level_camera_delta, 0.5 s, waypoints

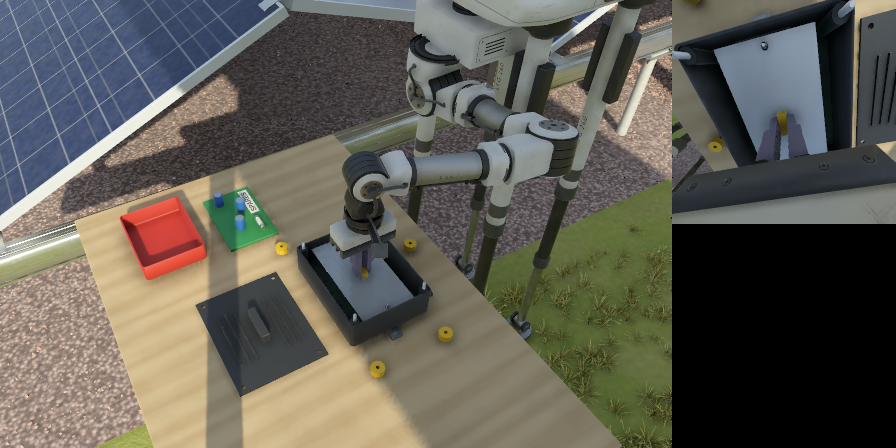R 46 850 743, 0 100 0, -87 0 -49, 11. Base. Camera 914, 0 70 71, 100 0 0

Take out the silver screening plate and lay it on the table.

R497455506500500500489 B500500500
